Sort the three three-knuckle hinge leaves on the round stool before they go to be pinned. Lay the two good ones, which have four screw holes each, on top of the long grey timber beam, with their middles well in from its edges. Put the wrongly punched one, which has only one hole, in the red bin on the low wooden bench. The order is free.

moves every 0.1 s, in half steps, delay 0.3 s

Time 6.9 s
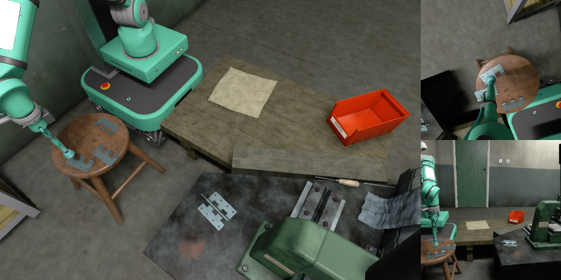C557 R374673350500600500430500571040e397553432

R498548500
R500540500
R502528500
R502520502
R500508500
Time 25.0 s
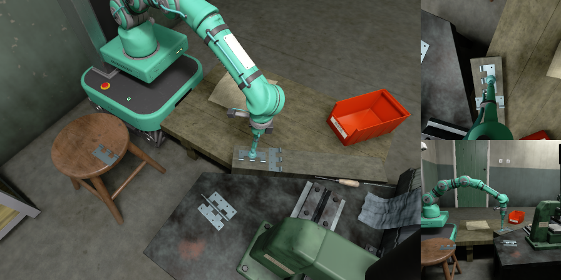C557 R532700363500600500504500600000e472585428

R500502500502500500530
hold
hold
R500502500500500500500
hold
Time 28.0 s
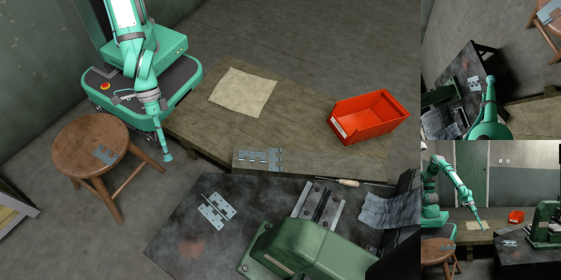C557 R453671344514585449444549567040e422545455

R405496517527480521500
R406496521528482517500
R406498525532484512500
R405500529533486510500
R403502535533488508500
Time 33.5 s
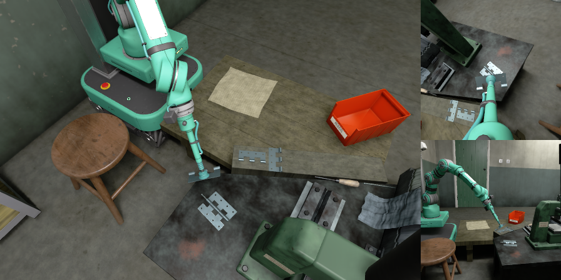C557 R495666326525581448404518481000e439555440

R608498514493468507500
R609502518493468507500
R609500520491468509500
R609500523491468509500
R608502528491468507500
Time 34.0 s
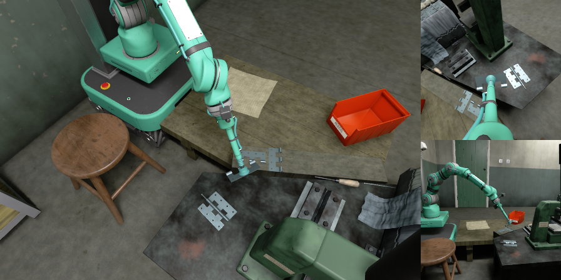C557 R525666330533580451413507452000e451561438

R606502530491468507500
R605502534491468507500
R603500538491468507500
R601502541491470507500
R602502543491472505500
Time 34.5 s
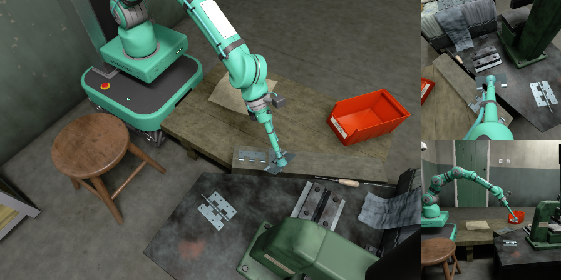C557 R555666338540580455431495428000e464568437

R600504547491472505500
R598502549493472505500
R597502553492474503500
R597502555492474501500
R593504558494476501500
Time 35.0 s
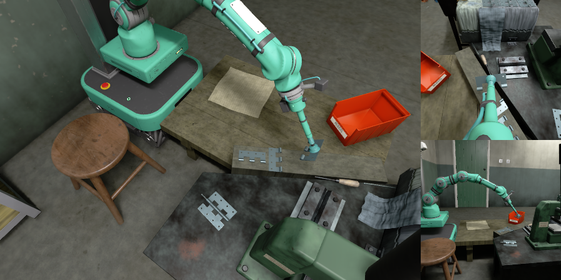C557 R582667351546579461454484413000e476577439

R592504560496476498500
R590504564496476496500
R588504566497478494500
R587504568499480490500
R585504569501482488500
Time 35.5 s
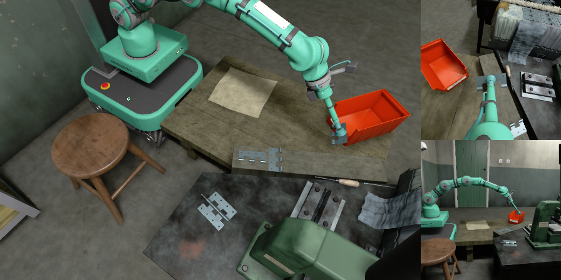C557 R608668368554578468475478406000e488587444

R583504571503484488500
R579504571503486488500
R568504565505488487500
R552504550505490489500
R530504529
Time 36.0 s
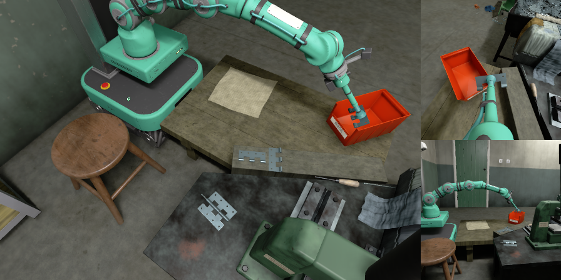C557 R630670388565573478488480403000e496598449

R509500509
hold
R500500498500500498500
hold
hold
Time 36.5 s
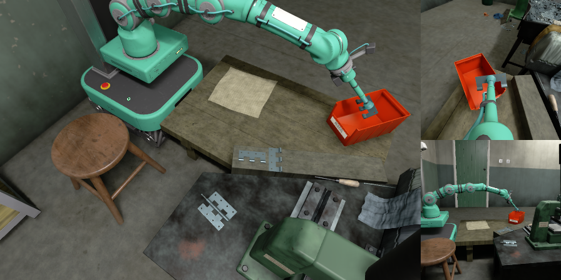C557 R637670395569570482492483402000e499603450

R514512516506502499500
R528530533510502497500
R528558533511504495500
R519580522511506495500
R509594511508504497500
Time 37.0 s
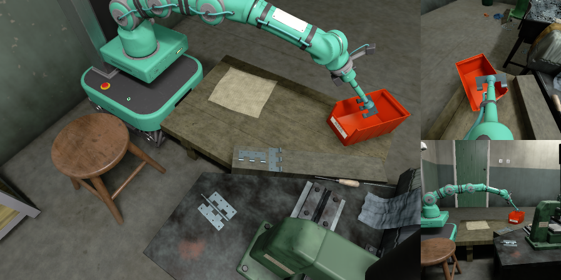C557 R640673399570570484491487401000e501607451

R504594504504502498500
R502584500
R500576498
R500562500
R500550500
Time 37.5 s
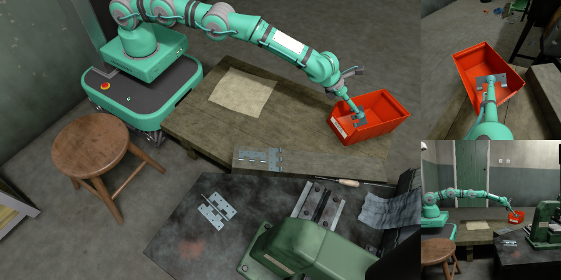C557 R643697402571569486487493401000e503623451

R500536500
R500526500
R500514500
hold
hold
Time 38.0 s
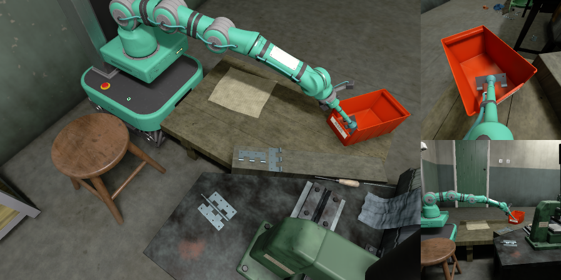C557 R643710402571569486487493401000e503634451

R500498500500500500530
hold
hold
hold
hold
hold
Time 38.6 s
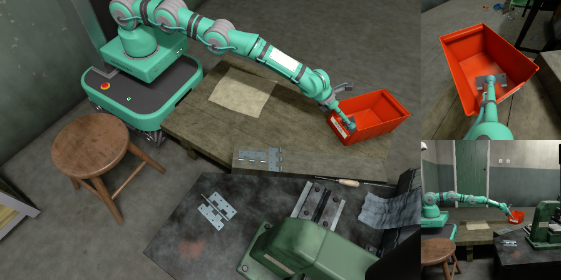C557 R643711402571569486487493401000e503635451

R500494500
R498480500
R494464501
R490444503
R485436506
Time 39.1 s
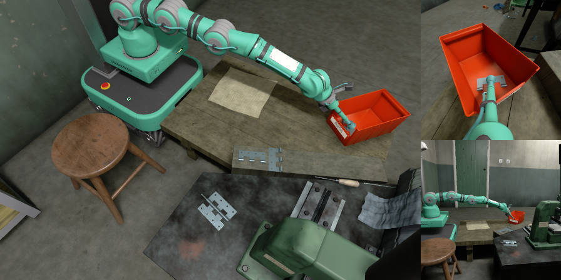C557 R643710402571569486487493401040e503633451

R481428508
R475428509
R471424511
R467418512
R465414514
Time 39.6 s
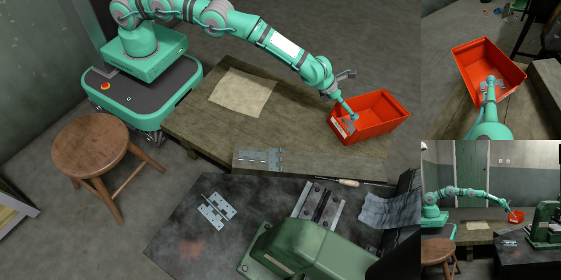C557 R639693404571569486487493401040e500612452

R467420514
R473436511
R483464506
R494486501
hold
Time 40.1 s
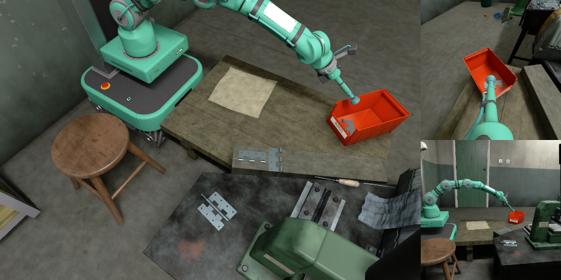C557 R630673407571569486487493401040e493590456

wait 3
R498496500
hold
hold
R500496502
hold
hold
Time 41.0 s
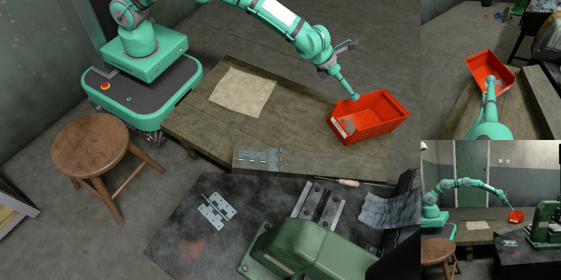C557 R630671407571569486487493401040e492589456

hold
hold
hold
hold
hold
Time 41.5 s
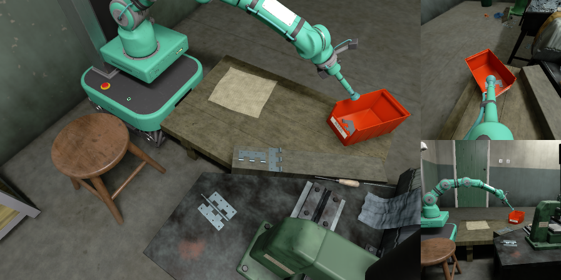C557 R630671407571569486487493401040e492589456

hold
hold
hold
hold
hold
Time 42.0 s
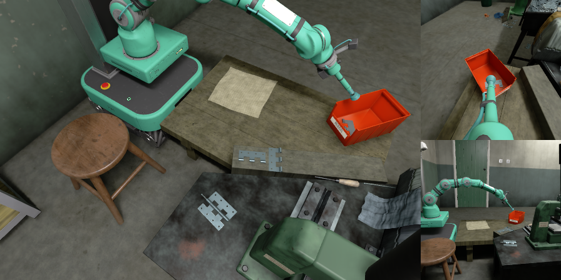C557 R630671407571569486487493401040e492589456

done
